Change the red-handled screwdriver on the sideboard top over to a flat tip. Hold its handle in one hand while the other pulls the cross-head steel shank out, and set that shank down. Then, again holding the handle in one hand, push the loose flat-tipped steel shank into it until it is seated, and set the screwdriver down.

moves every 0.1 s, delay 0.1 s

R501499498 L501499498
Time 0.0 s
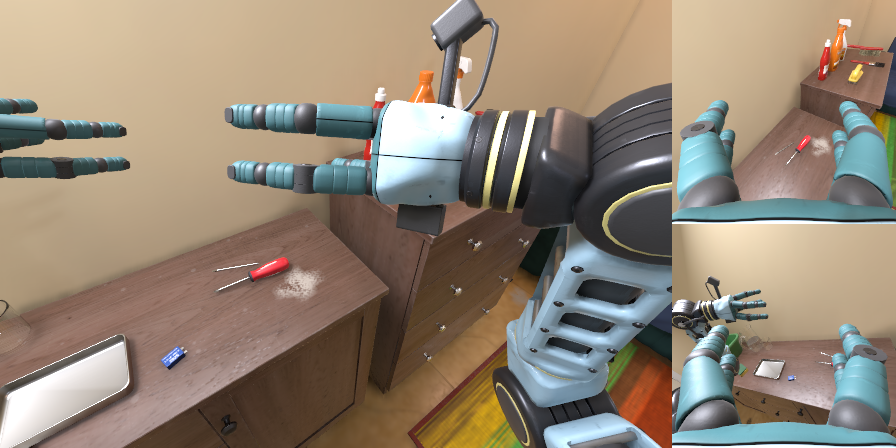C539 R494527310416516551553536577112t519434631i519566631m481566631r481434631e562592282 L424533331529530591594509467112t519566631i519434631m481434631r481566631e386588267

hold
hold
R501500499 L501499499
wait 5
R501500499t500501500i500499500m500499500r500501500 L501500499t500499500i500501500m500501500r500499500
R500505502502500497500t500512500i500488500m500488500r500512500 L501505503497499496500t500488500i500512500m500512500r500488500
R500511505504500493500 L502512508493497491500
R499519510506501489500t500511500i500489500m500489500r500511500 L502521515488495484500t500489500i500511500m500511500r500489500
R498525514507501486500t500510499i500490499m500490499r500510499 L503529521483494479500t500489500i500511500m500511500r500489500
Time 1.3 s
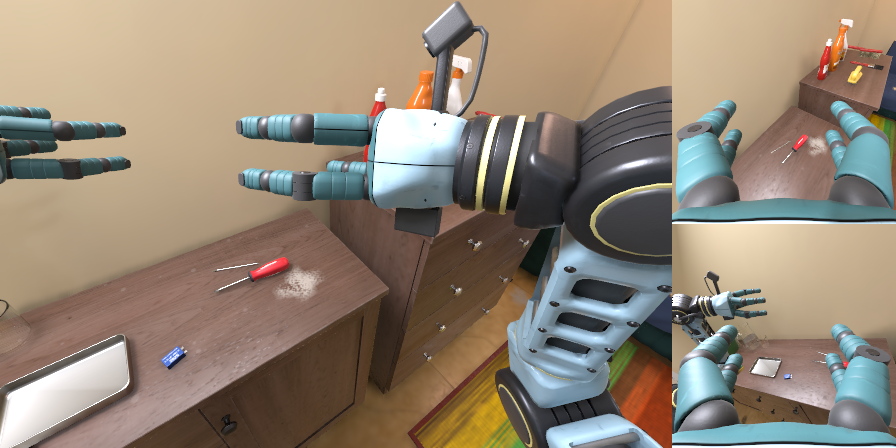C539 R494530312416519552555531578095t519445631i519556632m481556632r481444632e563592282 L424535333530532590595502468096t519555631i519444631m481444631r481556631e386588266

R498530517508501483500t500511500i500490500m500490500r500510500 L503534525480492476500t500489498i500511500m500511500r500489500
R497532518509501481500t500511500i500489500m500489500r500511500 L504538526479491475500t500489494i500511496m500511496r500489496
R497534518510501480500t500512500i500489500m500489500r500511500 L505540526478490474500t500487486i500511490m500511490r500489490
R497534519510501480500t500512500i500489500m500489500r500511500 L505541526477489474500t500484483i500514484m500514484r500486484
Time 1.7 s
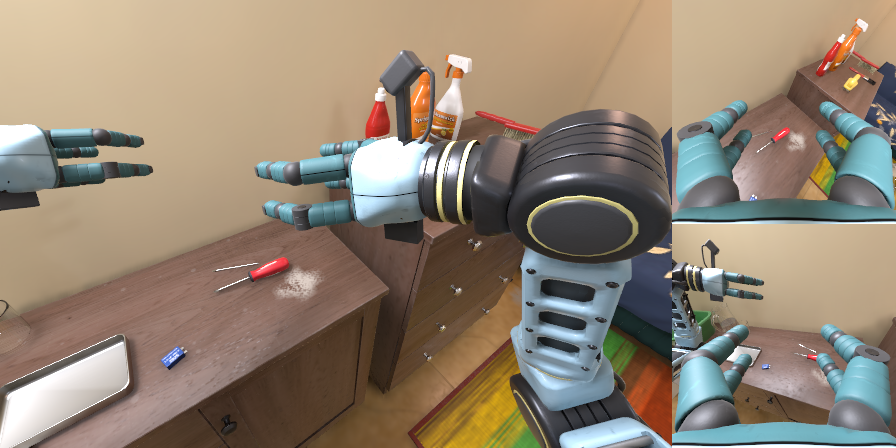C539 R493540318422529555560512579072t519457631i519545631m481545631r481455631e567593281 L425547341532543584593469480071t519542628i519456630m481456630r481544630e387590266

R497535519509500480500t500511500i500489500m500489500r500511500 L507542526476488475500t500487486i500515484m500515484r500485484
R497534519508500480500t500505500i500490500m500490500r500510500 L508543525476486477500t500490490i500512487m500512487r500488487
R497535519508499479500t500504500i500495500m500495500r500505500 L509545524475485478500t500492495i500509491m500509491r500491491
R498535519508499479500t500501500i500499500m500499500r500501500 L510546523475484479500t500491497i500508494m500508494r500492494
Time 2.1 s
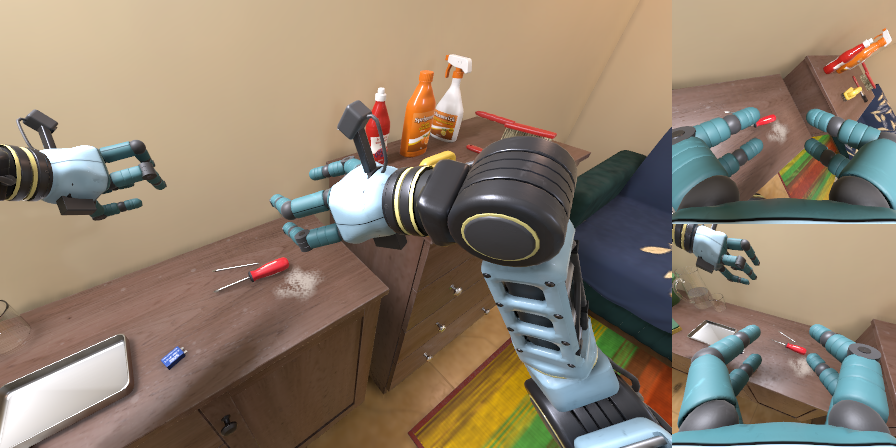C539 R492551324429539559561492579050t519468631i519535631m481535631r481465631e572593280 L427560349535554576583444501041t519527612i519470615m481470615r481530615e388591266

R497535519508499479500t500506499i500493499m500493499r500507499 L510546521474483480500t500491499i500508497m500508497r500492497
R497534519507498479500t500501500i500499500m500499500r500501500 L511546520474482482500t500494499i500509498m500509498r500491498
R497534519506497479500t500505499i500491498m500491498r500509498 L511546518474480484500t500496498i500503498m500503498r500497498e504495515
R497535520506497479500t500498500i500501500m500501500r500499500 L511546517474479485500t500493496i500509495m500509495r500491495
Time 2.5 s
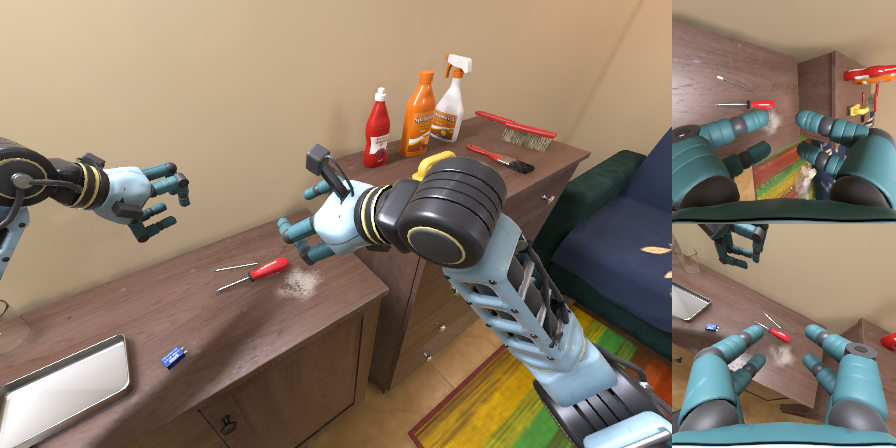C539 R490563331439550562555470578042t519472631i519530631m481530631r481470631e574591281 L430576357537567565564431535022t519518609i519479609m481479609r481521609e388589268

R497534520506497479500i500501500m500501500r500499500 L511546515474478487500t500498499i500503499m500503499r500497499
R497535519505496479500 L511546513474477489500t500497498i500507497m500507497r500493497
R497534519504496479500 L511545511475476491500t500504502i500499502m500499502r500501502
R497535519504495479500 L510544509475474493500t500503502
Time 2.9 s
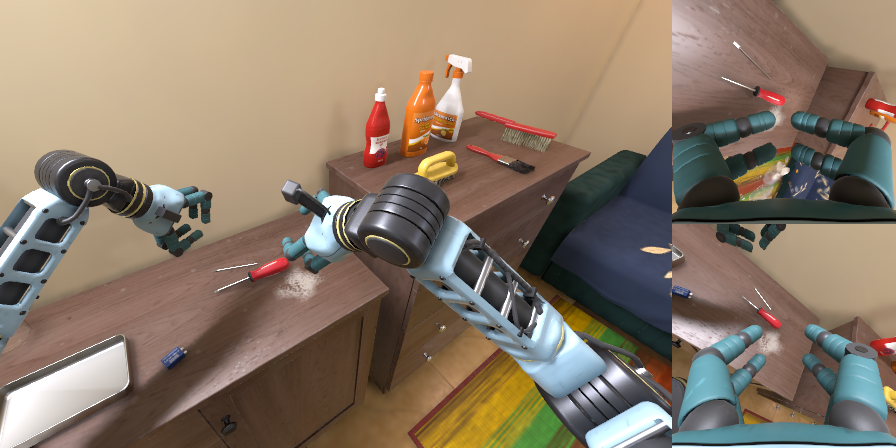C539 R489577339452561563540451577043t519470631i519530631m481530631r481470631e574588282 L434595363534581549537441572011t519513607i519486607m481486607r481514607e390589274

R497534519504495479500 L509542506476473495500e521510522
R497534519503494479500 L507541504477472497500
R496534519502494479500 L505539502478472499500i500499501m500499501r500501501
R496534519502494479500 L503538500478471501500
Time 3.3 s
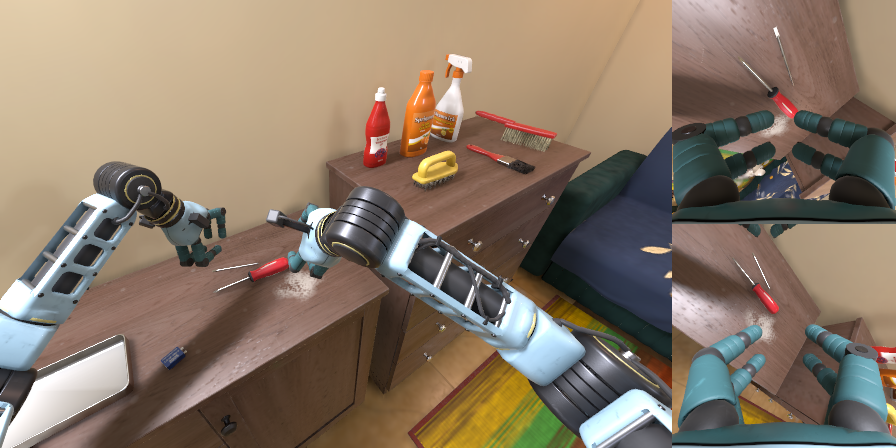C539 R488589346464569563522440577044t519470631i519530631m481530631r481470631e571585284 L436610365526591533507464593016t519516609i519484608m481484608r481516608e396591281

R496534519501494479500 L500536498479470504500
R497533519501494479500 L499535496481470506500
R497531517501494480500e480488506 L497531496483472507500
R497528515501494482500e481489505 L497527495485474507500
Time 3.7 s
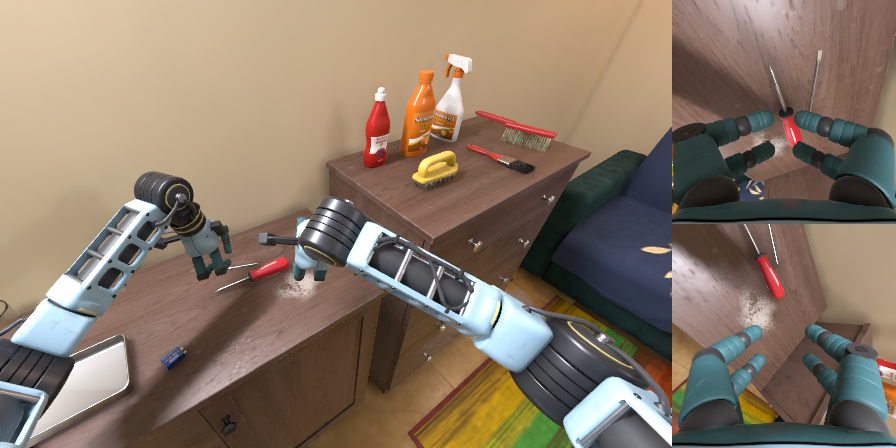C539 R487600353476575562503437577044t519470631i519530631m481530631r481470631e566582286 L436621365516597519479485596017t519516609i519483609m481483609r481517609e403593286

R498523512501496486500 L497521495488479506500e510497511
R498517509501497490500 L498515496491484505500e506496508
R499509504 L499508497
hold
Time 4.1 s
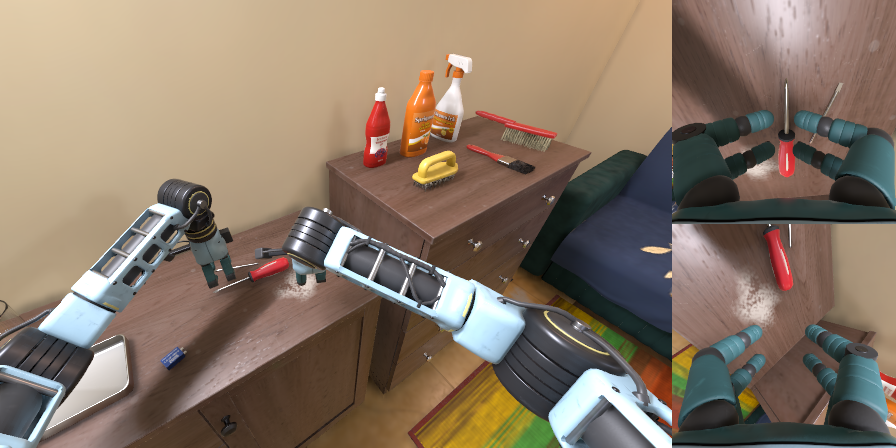C539 R486609358487577562487437576044t519470631i519530631m481530631r481470631e560579287 L435630363505600505453498588017t519516609i519483609m481483609r481517609e407593290

R501500499500499499500
hold
hold
hold
